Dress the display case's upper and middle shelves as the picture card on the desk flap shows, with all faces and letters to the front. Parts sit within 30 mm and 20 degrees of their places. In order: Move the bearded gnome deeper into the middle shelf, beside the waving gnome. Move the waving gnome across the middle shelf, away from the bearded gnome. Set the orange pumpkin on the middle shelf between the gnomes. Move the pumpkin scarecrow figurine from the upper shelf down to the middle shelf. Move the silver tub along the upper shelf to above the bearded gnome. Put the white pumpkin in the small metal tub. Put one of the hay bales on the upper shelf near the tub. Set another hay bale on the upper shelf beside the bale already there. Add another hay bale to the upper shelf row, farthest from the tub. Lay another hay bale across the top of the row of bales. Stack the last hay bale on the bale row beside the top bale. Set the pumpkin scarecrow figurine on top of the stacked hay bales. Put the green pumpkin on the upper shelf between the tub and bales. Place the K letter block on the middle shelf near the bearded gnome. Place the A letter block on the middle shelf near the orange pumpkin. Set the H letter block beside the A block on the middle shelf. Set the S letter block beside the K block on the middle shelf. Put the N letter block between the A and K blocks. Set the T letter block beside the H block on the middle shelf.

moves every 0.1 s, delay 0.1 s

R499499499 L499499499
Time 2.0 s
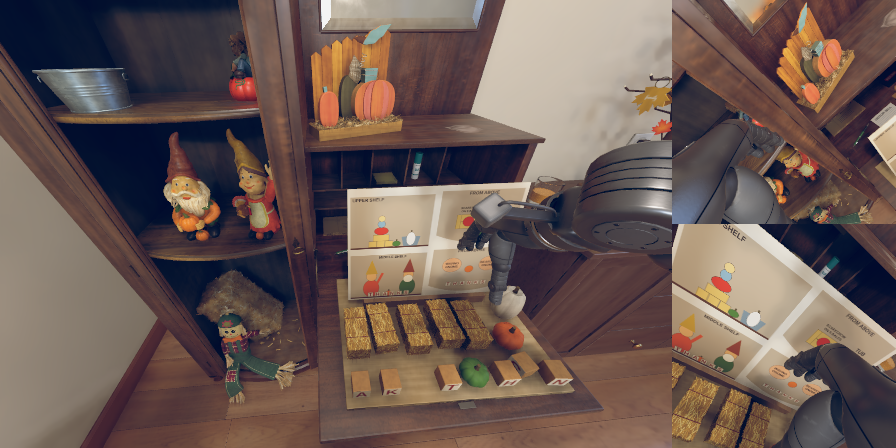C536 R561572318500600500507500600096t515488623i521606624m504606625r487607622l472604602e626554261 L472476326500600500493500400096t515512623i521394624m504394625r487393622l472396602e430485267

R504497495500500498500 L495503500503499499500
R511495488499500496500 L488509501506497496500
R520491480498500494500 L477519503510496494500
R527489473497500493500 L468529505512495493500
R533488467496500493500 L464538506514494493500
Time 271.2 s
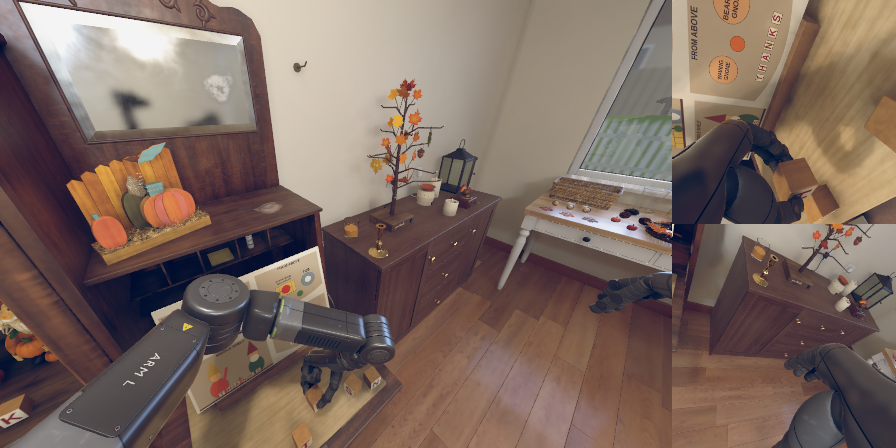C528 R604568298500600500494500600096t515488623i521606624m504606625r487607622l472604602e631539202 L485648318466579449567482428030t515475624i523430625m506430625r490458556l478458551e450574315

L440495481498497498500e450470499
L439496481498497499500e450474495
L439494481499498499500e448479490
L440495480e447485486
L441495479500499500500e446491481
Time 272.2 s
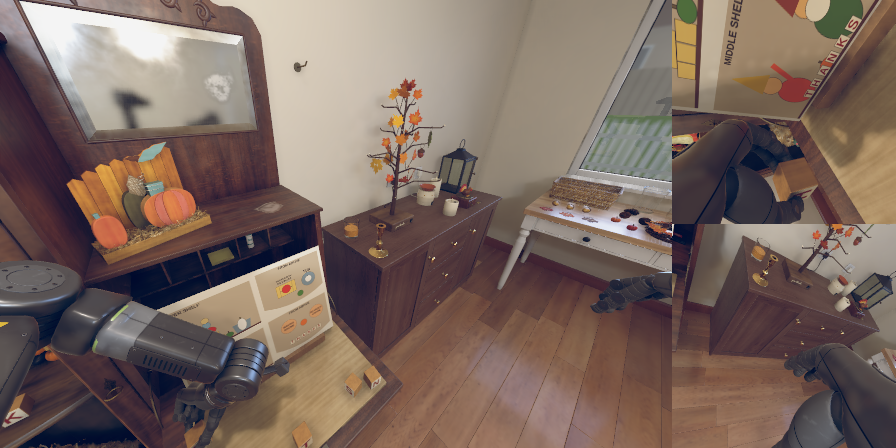C528 R605568298500600500494500600096t515488623i521606624m504606625r487607622l472604602e632539202 L428643299471580447570480431030t515475624i523430625m506430625r490458556l478458551e398557302

L442493480501501504500e450502448
L443492481501501504500e449511436
L442490482500500506500e453516429
L441489483500500507500e462515426
L441488485499500507500e472511427
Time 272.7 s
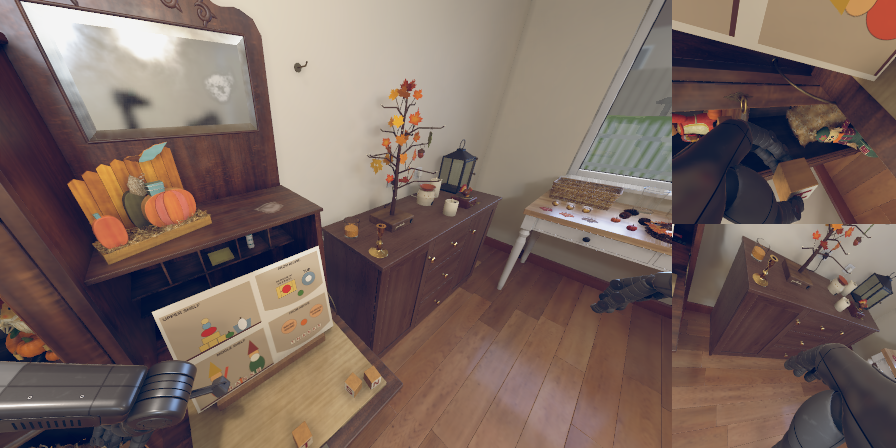C528 R605568298500600500494500600096t515488623i521606624m504606625r487607622l472604602e632539202 L400639290465578448571486431030t515475624i523430625m506430625r490458556l478458551e373559275

L443488488499500507500e480507432
L444487490499499508500e487502441
L445487493498500507500
L443487494498500507500
L442487495498500506500
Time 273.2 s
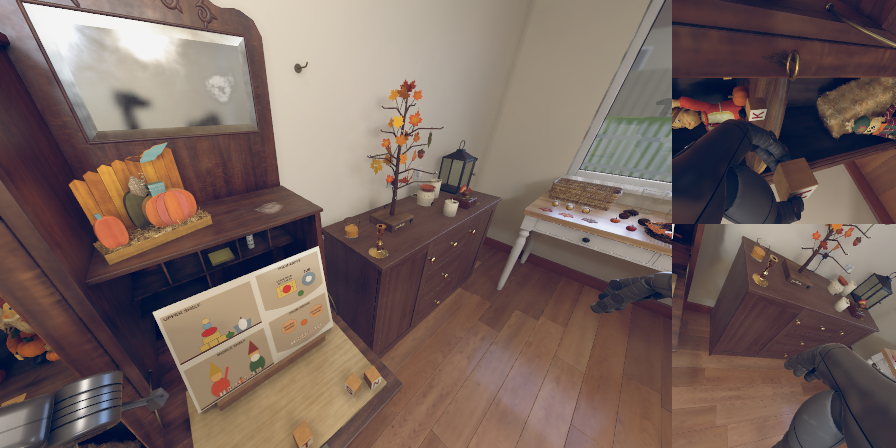C528 R605568298500600500494500600096t515488623i521606624m504606625r487607622l472604602e632539203 L370633284456572446572493431030t515475624i523430625m506430625r490458556l478458551e363562238

L440486496498501505500
L441485499499501503500
L440485500499501502500
L441486502500501501500
L440487504500502500500
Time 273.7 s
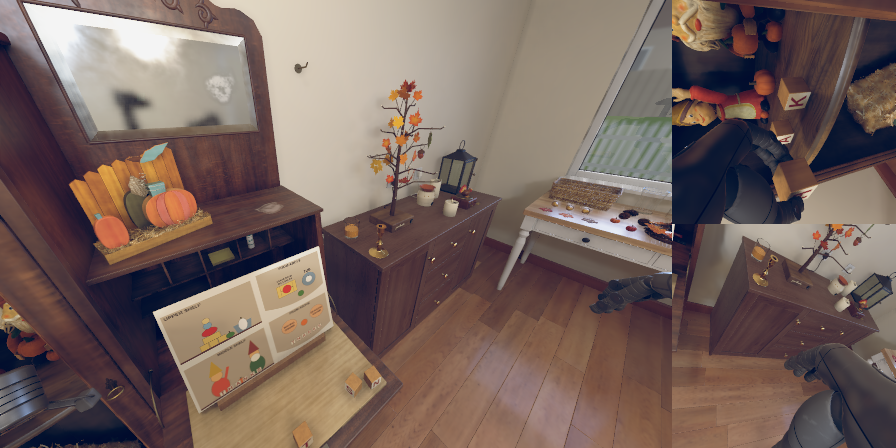C528 R605568298500600500494500600096t515488623i521606624m504606625r487607622l472604602e632539203 L343627283453569445572495431030t515475624i523430625m506430625r490458556l478458551e364562224

L441488505501502499500e502503487
L443491506501502497500
L446496506502502496500
L450502507502503494500
L460510506503503494500
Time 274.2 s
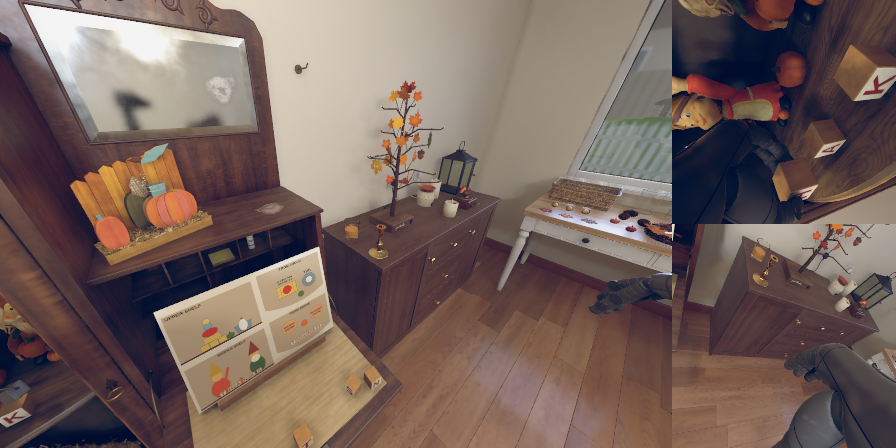C528 R605569298500600500494500600096t515488623i521606624m504606625r487607622l472604602e632539203 L315623285455571447571492430030t515475624i523430625m506430625r490458556l478458551e365562219

L475519505503502494500
L489524504502501496500
L497523504e498502508
L500519502e498503506
L502515502e498502504
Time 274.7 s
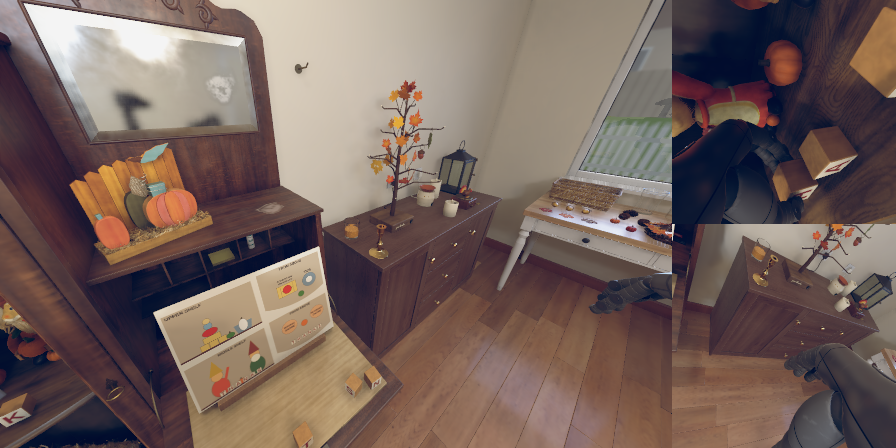C528 R605568298500600500494500600096t515488623i521606624m504606625r487607622l472604602e632539203 L305633286459576449568489428030t515475624i523430625m506430625r490458556l478458551e364562223

L502509501e499500503
L501504501e500500501
hold
R501500501
hold
hold
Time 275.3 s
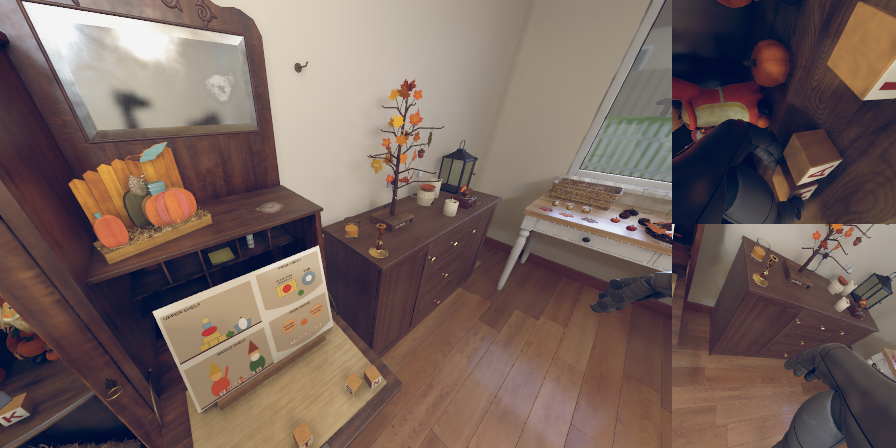C528 R605568298500600500494500600096t515488623i521606624m504606625r487607622l472604602e632539203 L305636286459576450568489428030t515475624i523430625m506430625r490458556l478458551e364562225

hold
L502500502
hold
L502500502
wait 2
L501500501
Lt501490498i500505499m500505498r500499500
Lt500497500i500502500m500502500
Lt500501500i500499500m500499500r500501500
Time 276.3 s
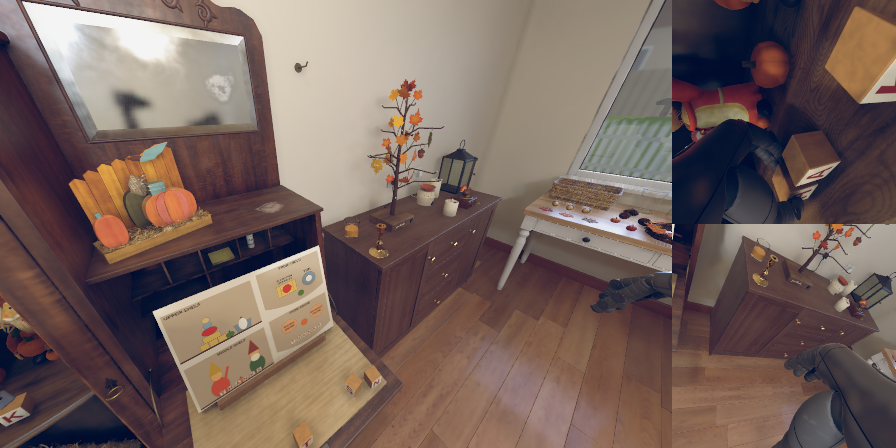C528 R605568298500600500494500600096t515488623i521606624m504606625r487607622l472604602e632539203 L306636286458576450568490428030t515475624i523430625m506430625r490458556l478458551e364562225

Lt500501500m500498500r500501500
Lt500501500i500498500m500498500
Lt500502500i500497500m500498500
Lt500506500i500495500m500496500r500500501l500501501
Lt500505500i500497500m500496500r500502503l500502504
Lr500501506l500501503
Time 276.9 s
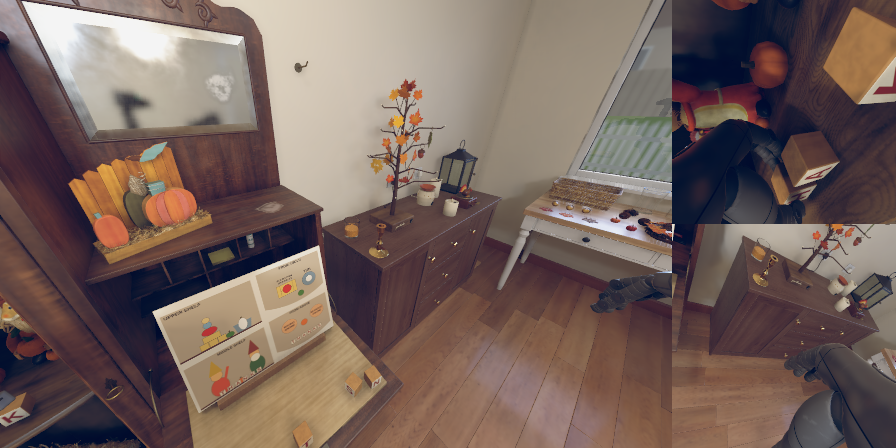C528 R605568298500600500494500600096t515488623i521606624m504606625r487607622l472604602e632539203 L306636286459576450568489428040t515480624i523424625m506426625r490459557l478459552e364562225

Ll501502503
Lt500501500r500500503l501501504
Lr500500502
Lr500500502l500499503
L501498501r500500502l500500502
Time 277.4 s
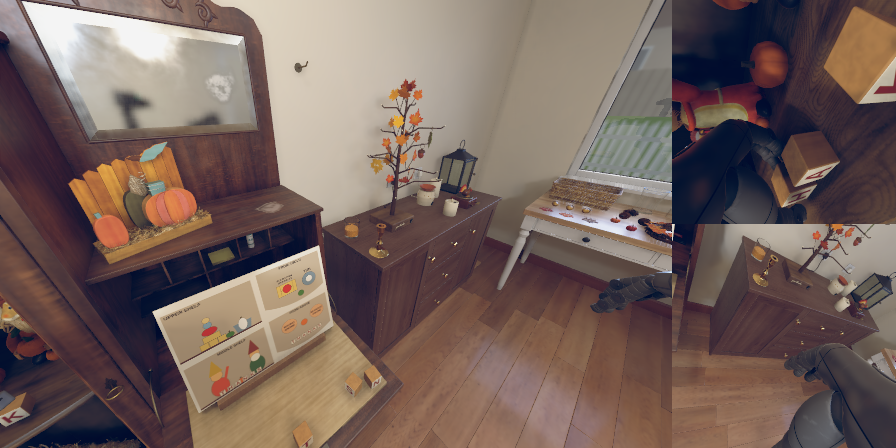C528 R605568298500600500494500600096t515488623i521606624m504606625r487607622l472604602e632539203 L306636286459576450568489428043t515482624i523424625m506424625r490460563l479461558e364562225

L500497501r500500502
L498489500
L495481500r500500501
L494476499499500501500
L498476499498499502500
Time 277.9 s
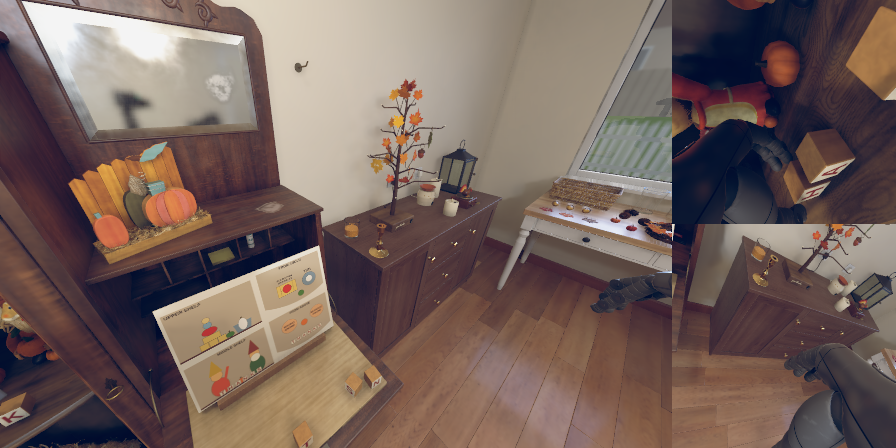C528 R605568298500600500494500600096t515488623i521606624m504606625r487607622l472604602e632539203 L305631286458576450568489428044t515482624i523424625m506424625r490460566l478461560e364562224

L511479497497497505500
L527485496495496509500
L544492493493496511500e500501496
L555498491493496512500
L559505490494497510500
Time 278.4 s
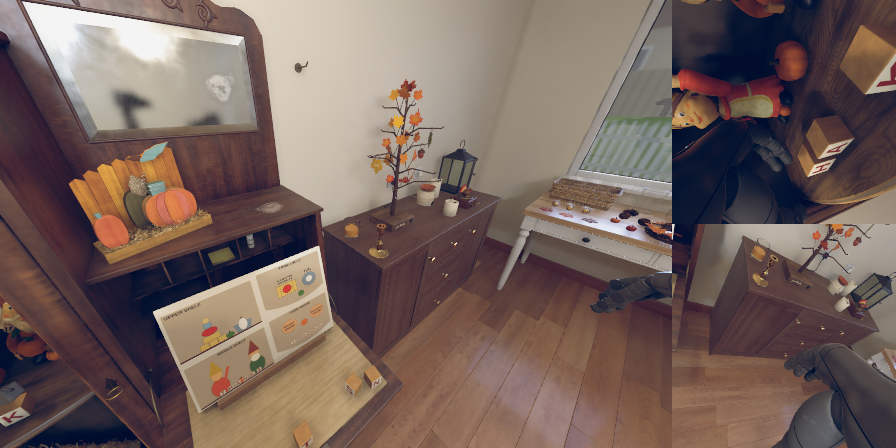C528 R605568298500600500494500600096t515488623i521606624m504606625r487607622l472604602e632539203 L315624283452567442573493432044t515483624i523424625m506424625r490460566l478461560e365561221

L560511489495499508500
L559518490497501505500
L557523491498503502500
L554529492500504499500
L550533494502505497500
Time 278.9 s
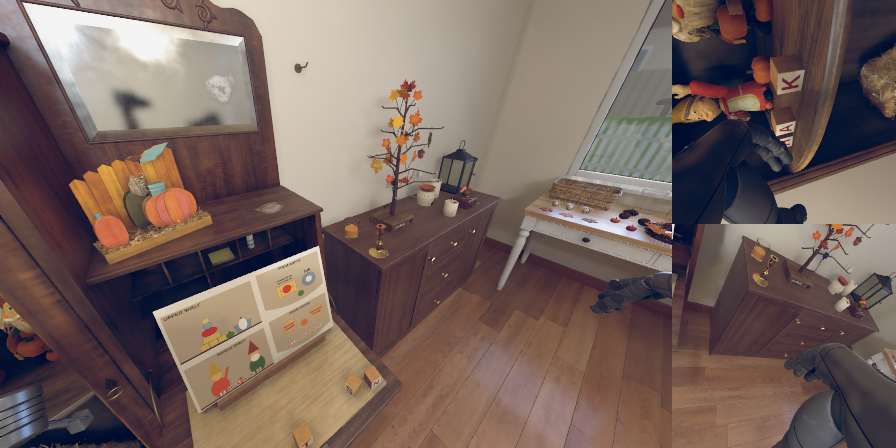C528 R605568298500600500494500600096t515488623i521606624m504606625r487607622l472604602e632539203 L343631278445558440572497431044t515483624i523424625m506424625r490460566l478461560e364560226

L547536497504506495500
L546538500504506492500
L545539502505506490500
L543539504506506488500
L541538504507506487500
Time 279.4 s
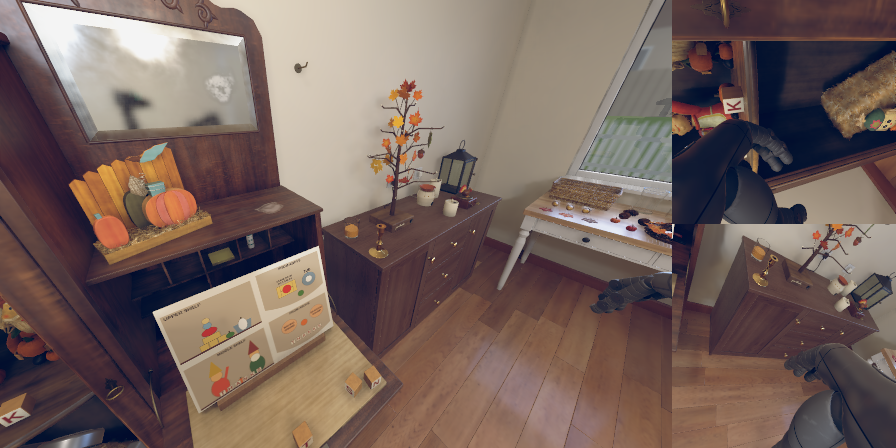C528 R605568298500600500494500600096t515488623i521606624m504606625r487607622l472604602e632539203 L366650277446568450564495424044t515483624i523424625m506424625r490460566l478461560e363562241

L538534503507505487500e505512521
L530526502507505488500e503511510
L520516500505504490500
L510507501
hold
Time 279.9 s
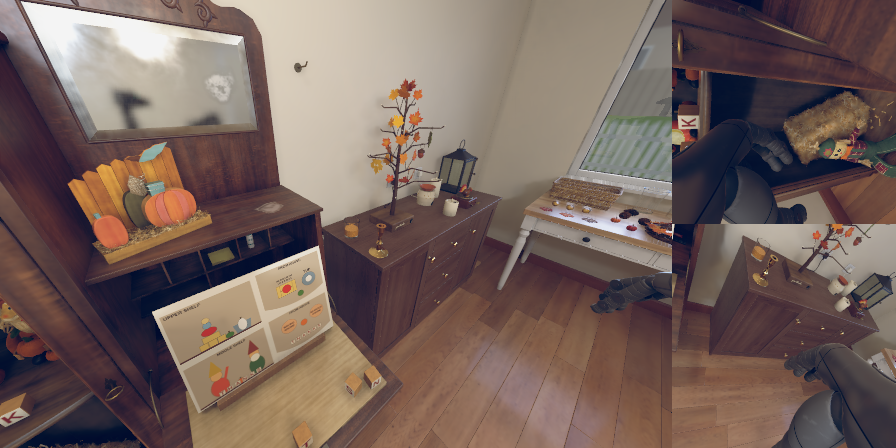C528 R605568298500600500494500600096t515488623i521606624m504606625r487607622l472604602e632539202 L381663278457582462556492418044t515483624i523424625m506424625r490460566l478461560e365566250

hold
L500500501500500500500
hold
hold
R500497501e499495499 L500497501
R500490500e499489498 L500490501501500500500e499493493
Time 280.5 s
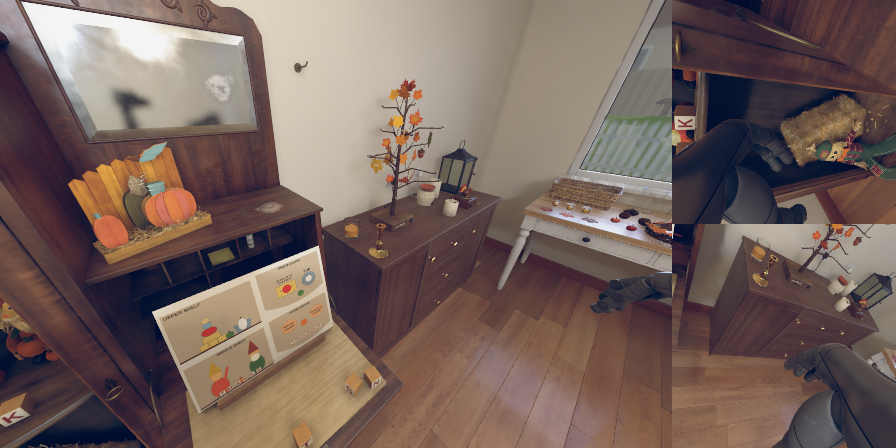C528 R605568298500600500494500600096t515488623i521606624m504606625r487607622l472604602e632539203 L381664278457582463556492418044t515483624i523424625m506424625r490460566l478461560e365567250

R500481500e500482498 L500480501e499486489
R500474501e501478500 L499474500e499480488
R500473502e502477502 L499473501e499478491
R500478502e501477501 L500478501e500481494
R500485502e500478498 L500485501499500500500e501487496
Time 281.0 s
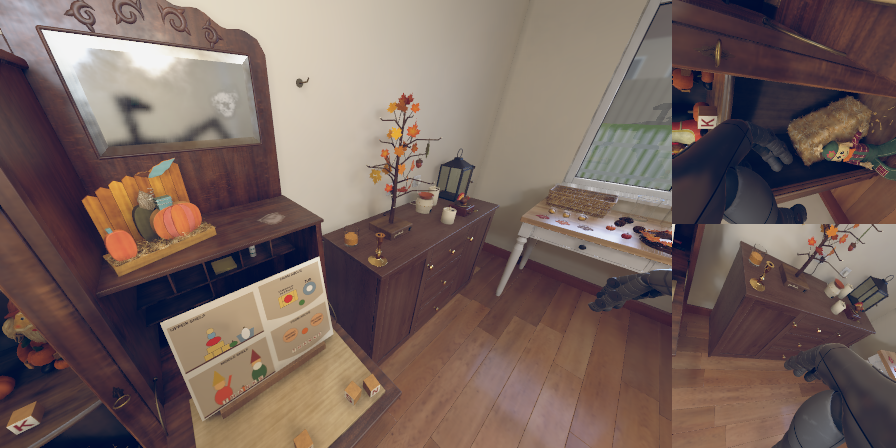C527 R605567300500600500494500600096t515488623i521606624m504606625r487607622l472604602e632540205 L381662281457583464556493418044t515483624i523424625m506424625r490460566l478461560e365569249

R500494502 Le501495498
hold
hold
hold
hold
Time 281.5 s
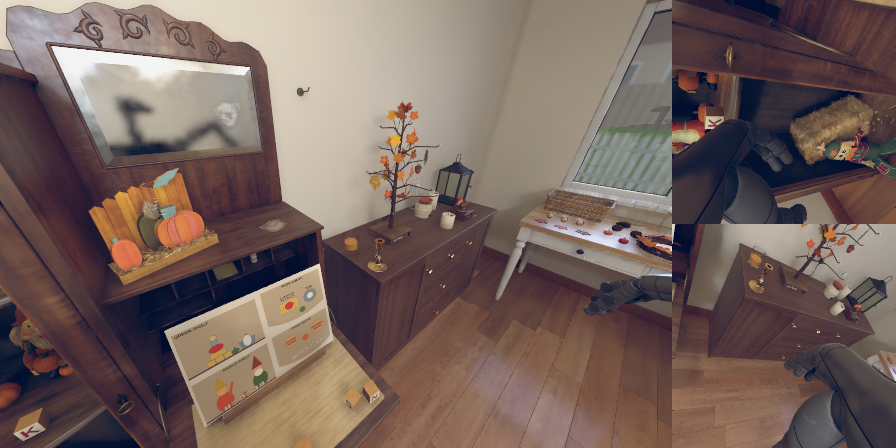C526 R605569301500600500494500600096t515488623i521606624m504606625r487607622l472604602e633540206 L381665281457582463556492418044t515483624i523424625m506424625r490460566l478461560e365570248

hold
B499507504
B497520513
B495534522
B493542526
B493542525
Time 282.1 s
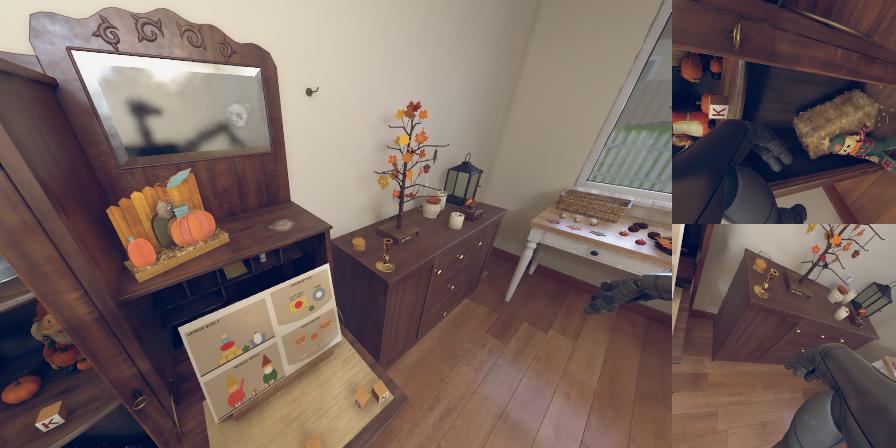C526 R604570301499600500494500600096t515488623i521606624m504606625r487607622l472604602e630540206 L380664281457582463556493418044t515483624i523424625m506424625r490460566l478461560e362570248

B495532519
B498516510
hold
hold
hold
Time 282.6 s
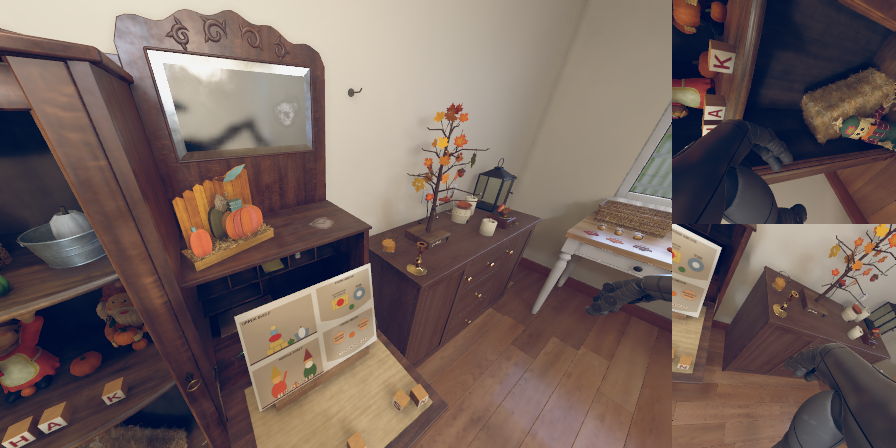C526 R607568301500600500494500600096t515488623i521606624m504606625r487607622l472604602e636540205 L384665282458583463556492418044t515483624i523424625m506424625r490460566l478461560e368571249

hold
hold
hold
hold
hold
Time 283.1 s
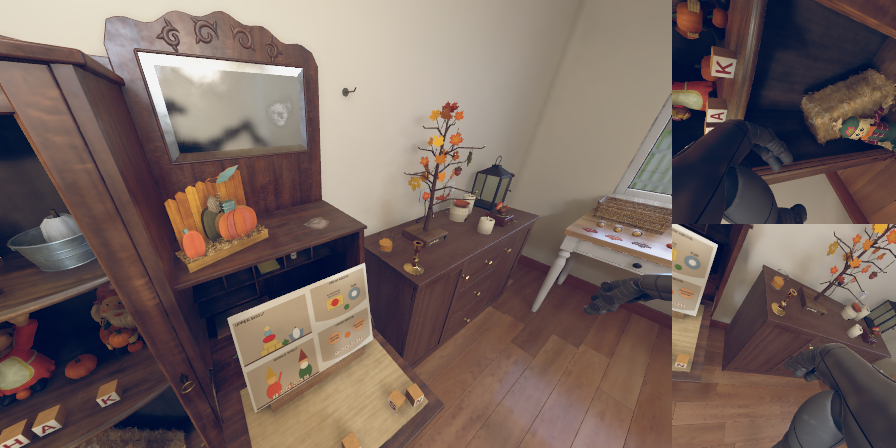C526 R605569301500600500493500600096t515488623i521606624m504606625r487607622l472604602e633540206 L381665281457583463556492418044t515483624i523424625m506424625r490460566l478461560e365570248

hold
hold
L509499503501504498500
L518499507502509495500
L533499511503513493500
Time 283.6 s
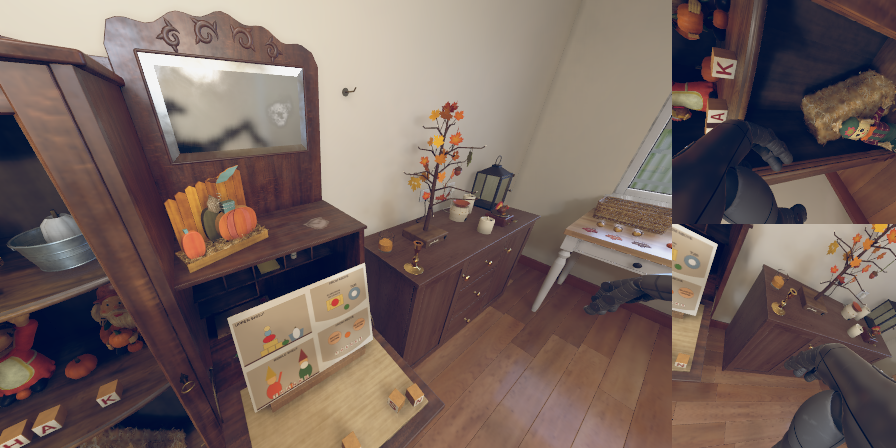C526 R605569301500600500494500600096t515488623i521606624m504606625r487607622l472604602e632540206 L382664282457583464555492417044t515483624i523424625m506424625r490460566l478461560e365570248

L545499515503514492500
L553498518503513492500
L555498520503512492500
L555498520503512492500
L555498519503513492500
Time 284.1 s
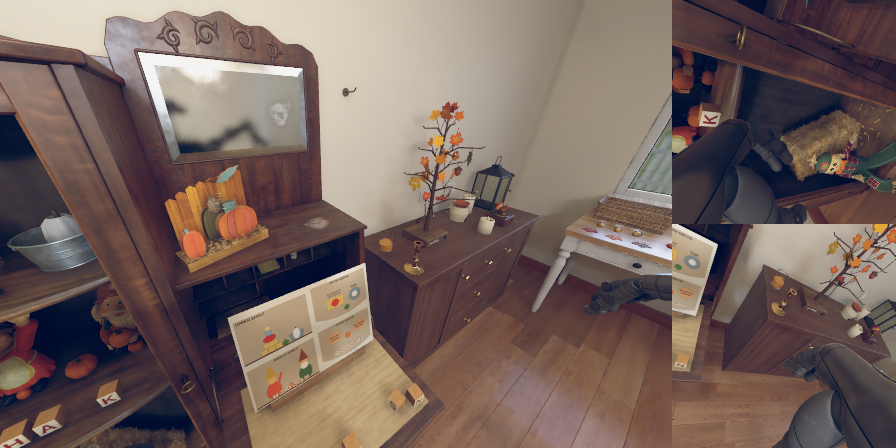C526 R605569301500600500494500600096t515488623i521606624m504606625r487607622l472604602e633540206 L404664289462590477535491407044t515483624i523424625m506424625r490460566l478461560e367579252

L555498519503513492500
L555498519503513492500e516528521
L555497519503513491500
L554497518503513491500
L554498518502513491500
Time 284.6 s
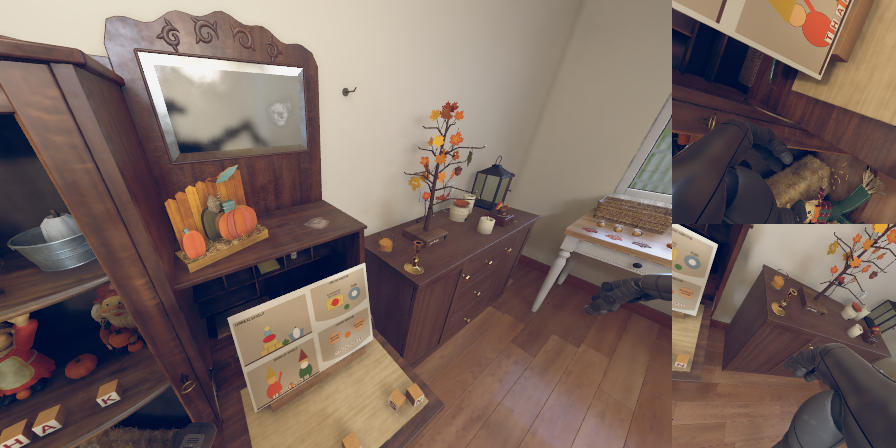C526 R605569301500600500494500600096t515488623i521606624m504606625r487607622l472604602e632540206 L431663299471595489512493401044t515483624i523424625m506424625r490460566l478461560e374593261

L554498519503513491500
L555498519503514490500e523520521
L555498519503514490500e524517521
L554498519503514490500e525516521
L554498519503514490500e527515520
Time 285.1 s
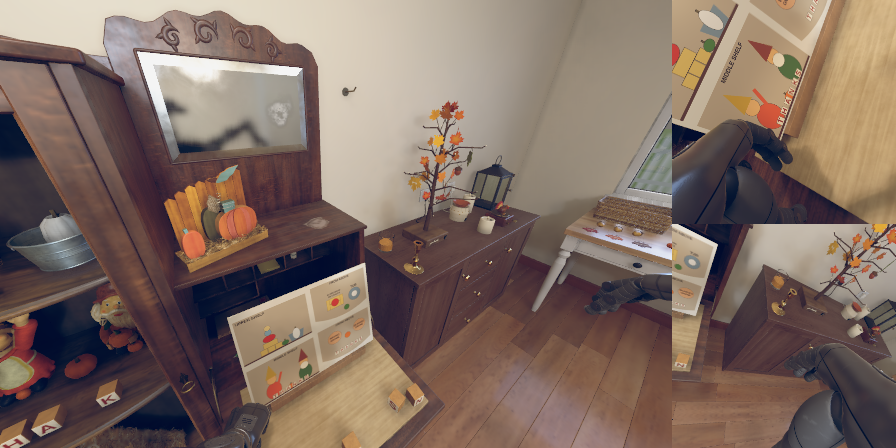C526 R605569301500600500494500600096t515488623i521606624m504606625r487607622l472604602e632540205 L458662308484599499489497401044t515483624i523424625m506424625r490460566l478461560e385604271

L554498518503513491500e526515519
L554498518503513491500e528513519
L554498519503513491500e528511519
L554498519503513491500e529509519
L554497519503513491500e530508519
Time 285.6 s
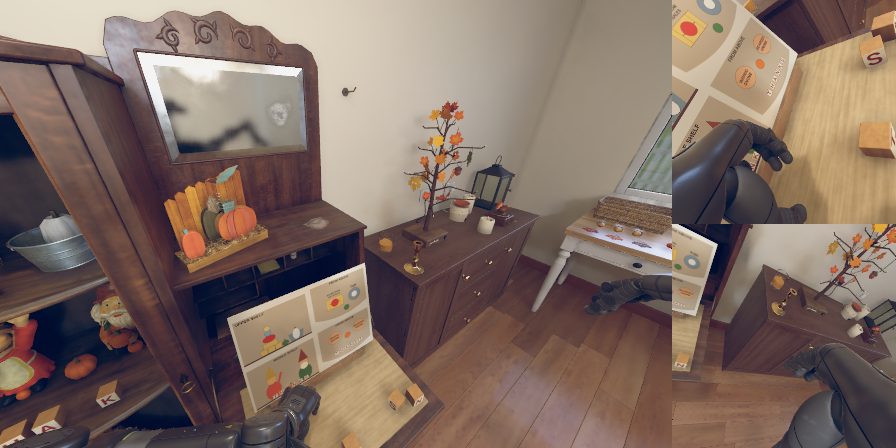C526 R605569301500600500494500600096t515488623i521606624m504606625r487607622l472604602e632540205 L486662317499600506467505406044t515483624i523424625m506424625r490460566l478461560e399611281

L554497518503513491500e531507518
L553497518503512491500e532506518
L553497518503511492500e533504517
L553497518503512492500e535503516
L553497518503512491500e535501515
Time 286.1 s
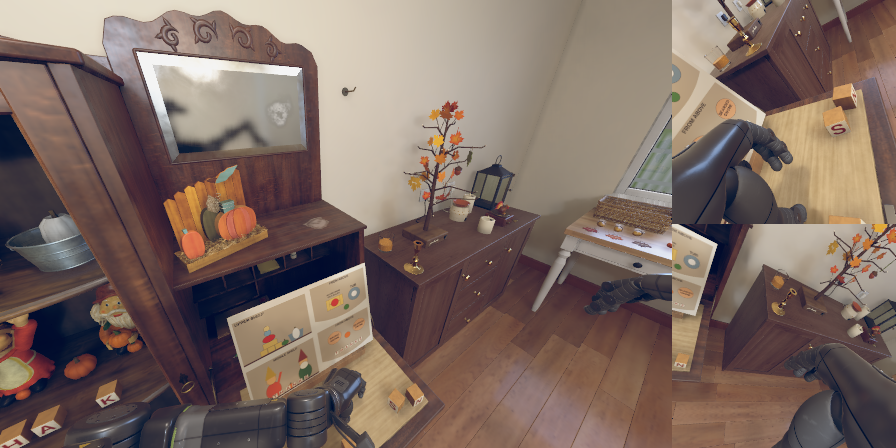C526 R605569301500600500494500600096t515488623i521606624m504606625r487607622l472604602e632540205 L516661326516598509448516416044t515483624i523424625m506424625r490460566l478461560e418614291

L550499517503512491500e532500513
L544501515503512491500e529499511
L531503511503511492500e519499507
L518504507502508493500e509499504
hold
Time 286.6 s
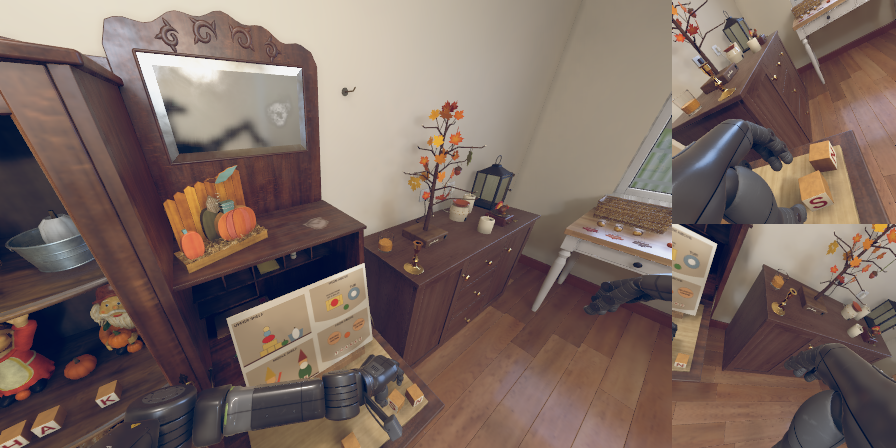C526 R605569301500600500494500600096t515488623i521606624m504606625r487607622l472604602e632540205 L537661333530595509436527428044t515483624i523424625m506424625r490460566l478461560e429614296

L501501501501502498500
hold
L499500500
hold
hold
hold
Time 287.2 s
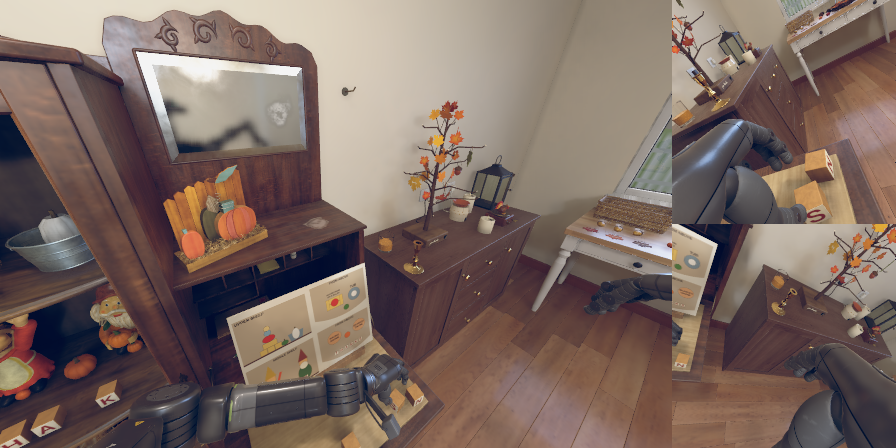C526 R605569301500600500494500600096t515488623i521606624m504606625r487607622l472604602e632540205 L539661333534594509434530432044t515483624i523424625m506424625r490460566l478461560e430614296

L497499499
hold
hold
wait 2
L500502501
L500504501
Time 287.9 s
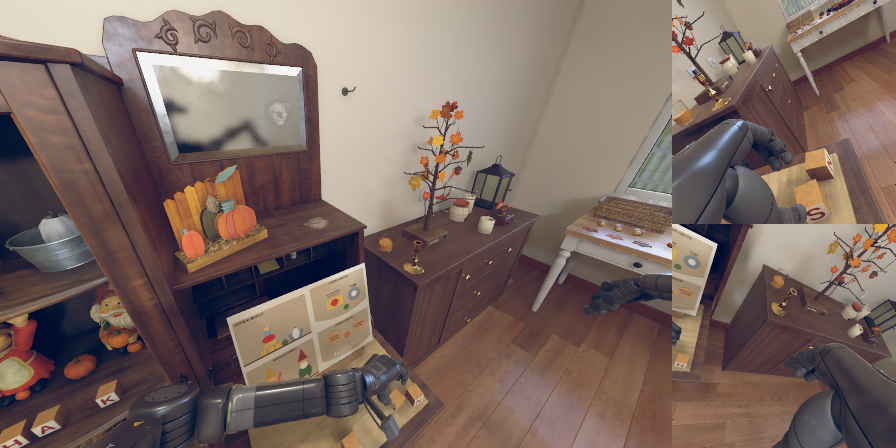C526 R605569301500600500494500600096t515488623i521606624m504606625r487607622l472604602e632540205 L539661333534594509434530432044t515483624i523424625m506424625r490460566l478461560e429614296

L500506500
L500505500
L500505500
L500505501
L501506500
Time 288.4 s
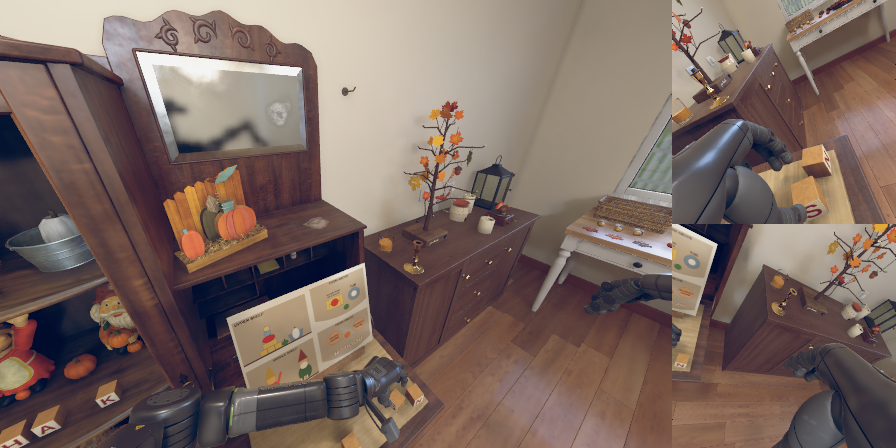C526 R605569301500600500494500600096t515488623i521606624m504606625r487607622l472604602e632540205 L539664333534594509434530431044t515483624i523424625m506424625r490460566l478461560e430615295

L501506500
L501506500
L500505501
L500505501
L500505501
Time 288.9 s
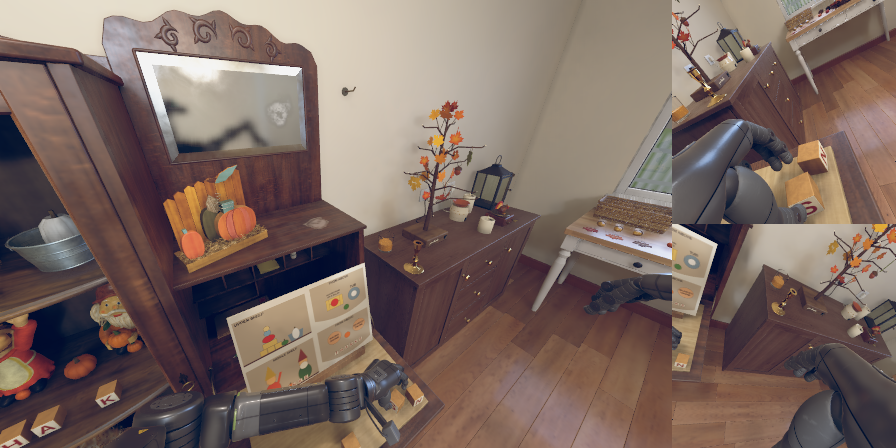C526 R605569301500600500494500600096t515488623i521606624m504606625r487607622l472604602e632540205 L540667333534594509434530432044t515483624i523424625m506424625r490460566l478461560e431616294

L500506501
L500506501
L500506500
L500505500
L500505500
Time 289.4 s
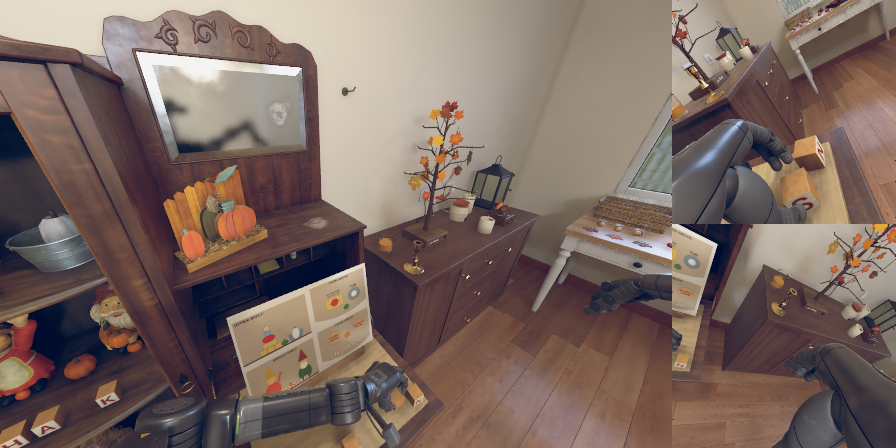C526 R605569301500600500494500600096t515488623i521606624m504606625r487607622l472604602e632540205 L540671334534594509434530432044t515483624i523424625m506424625r490460566l478461560e432618293

L501506500
L501506500
L501506501
L500505501
L500505501
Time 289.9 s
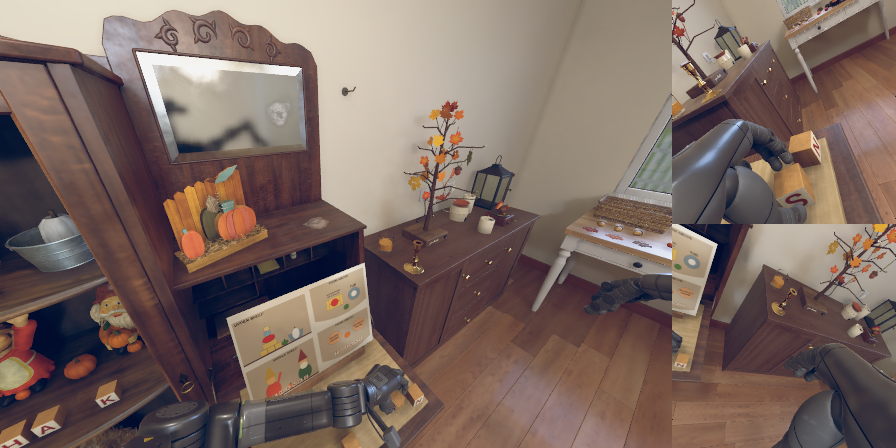C526 R605569301500600500494500600096t515488623i521606624m504606625r487607622l472604602e632540205 L541674334534594509434530431044t515483624i523424625m506424625r490460566l478461560e434619292

L499504500
L499502500
hold
hold
Lt500496500i500503500m500503500
Lt500491500i500509500m500509500
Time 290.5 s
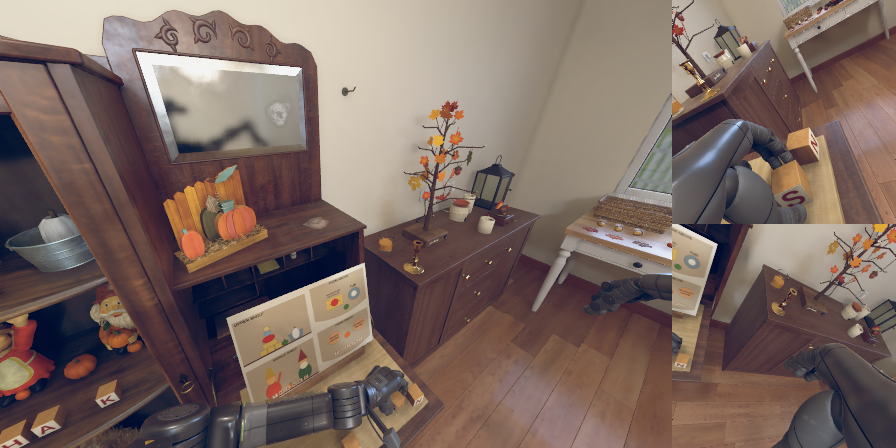C526 R605569301500600500494500600096t515488623i521606624m504606625r487607622l472604602e632540205 L541675334534594509434530432043t515482624i523424625m506424625r490460566l478461560e434619292

Lt500497500i500501500m500501500
Lt501493499i500503499m500503499r500500499l500500499
Lt501488497i500505499m500505498r500500497l501500497
Lt501486497i500507499m500507498
Li499507499m500507498r500500497l501499497
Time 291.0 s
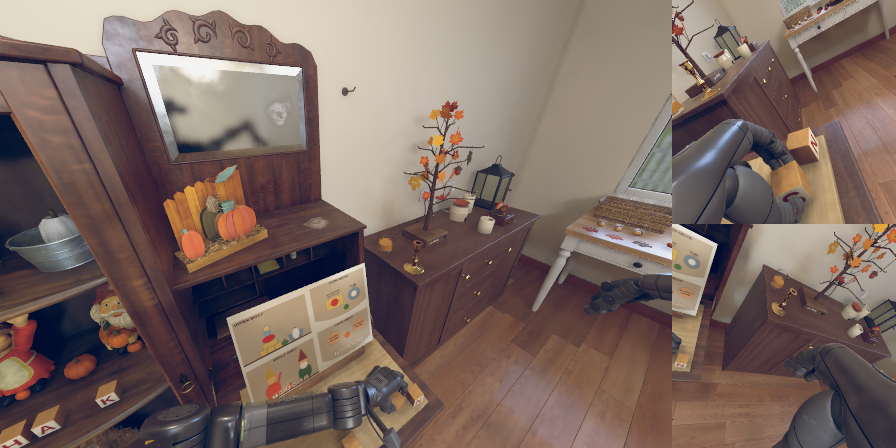C526 R605569301500600500494500600096t515488623i521606624m504606625r487607622l472604602e632540205 L541675334534594509434530432031t515475624i524429625m507429625r490460563l479461557e434619292

Lt501487497i499507498r500500497l501499497
L499498501m499507498r500500497
L499490501r500500497l500500498
L499483500
L499480500i499506499r500499497l500500498
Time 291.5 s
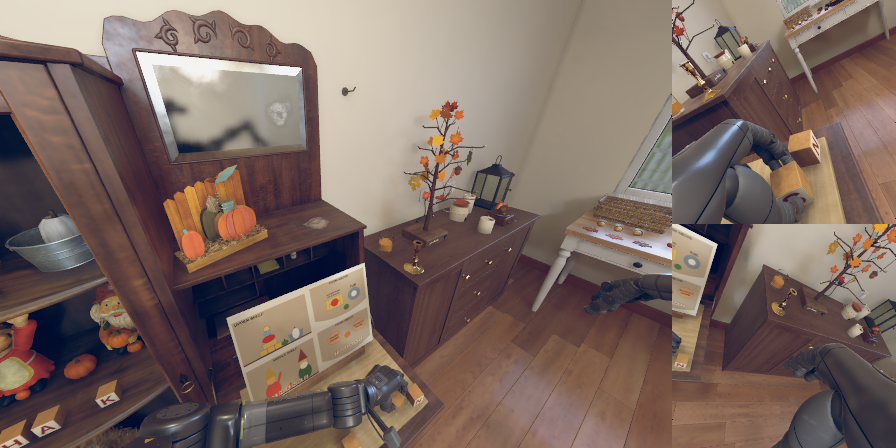C526 R605569301500600500494500600096t515488623i521606624m504606625r487607622l472604602e632540205 L541672334534594509434530432031t515476624i523430625m506430625r490460559l479460554e434618293

L499483500e497492508
L500489500e499494506
Lr499499499l500499499
hold
hold
L490497498501497495500t500486497m500506499r500498499l500499499
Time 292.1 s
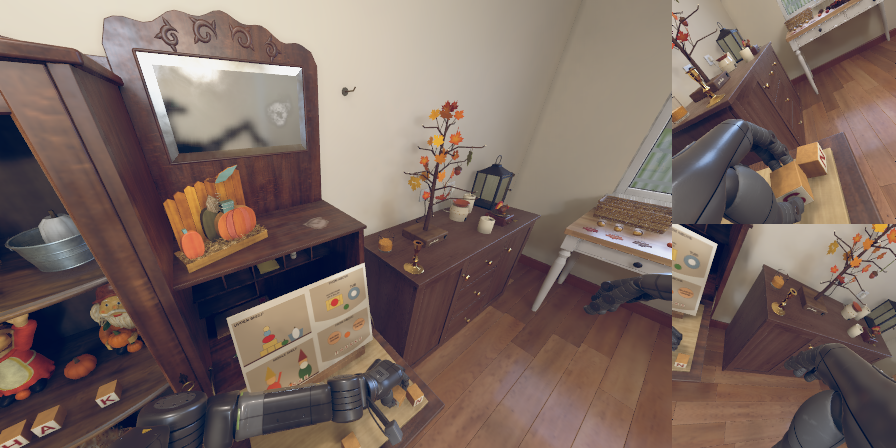C526 R605569301500600500494500600096t515488623i521606624m504606625r487607622l472604602e632540205 L541668334533594509434530431031t515476624i523430625m506430625r490459557l479459552e433616294

L478495496502495490500
L460494492502492488500
L448493489503491487500
L440494487503490489500
L438495486503490490500e453510442
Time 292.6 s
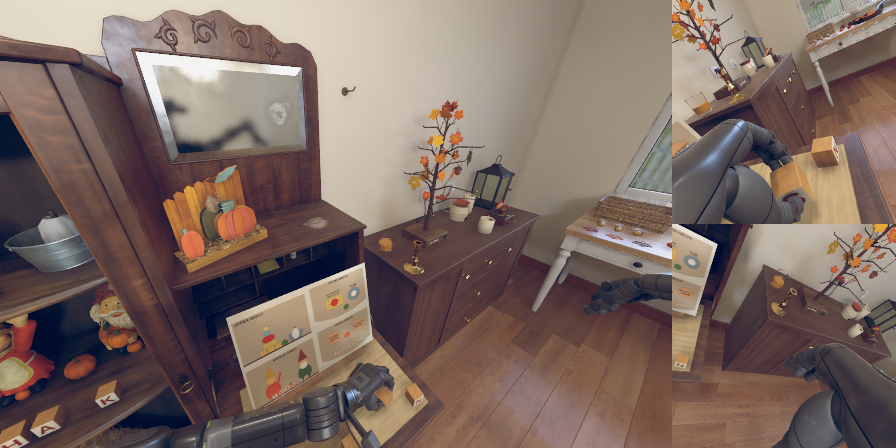C526 R605569301500600500494500600096t515488623i521606624m504606625r487607622l472604602e632540205 L526665331547587517447542426031t515475624i523430625m506430625r490457556l478458551e414625276

L438494487503489492500e457504441
L438494487503488493500e462501439
L439492488503487494500e469498438
L439492489503487495500e474495437
L440491489503486496500e480492438
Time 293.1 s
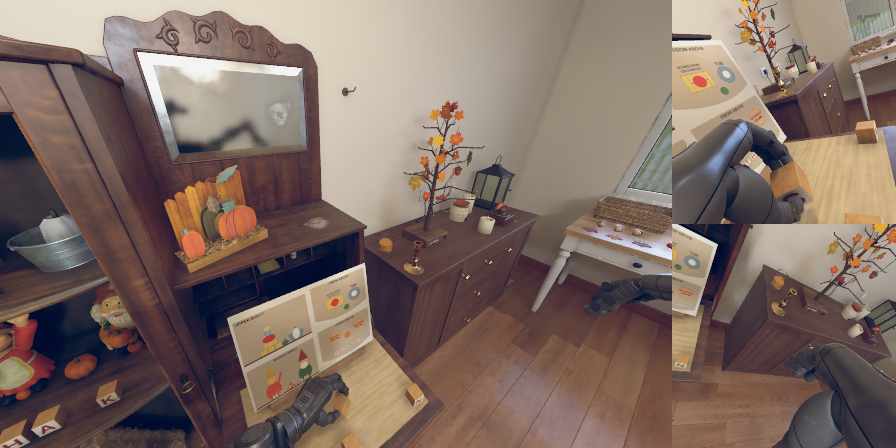C526 R605569301500600500494500600096t515488623i521606624m504606625r487607622l472604602e632540205 L499662325552580529466551421031t515475624i523430625m506430625r490457556l478458551e399625253

L440491489502485498500e485490440
L440490489501484499500e489488441
L440489489501484499500e492485443
L441488487501483500500
L442488486500483501500
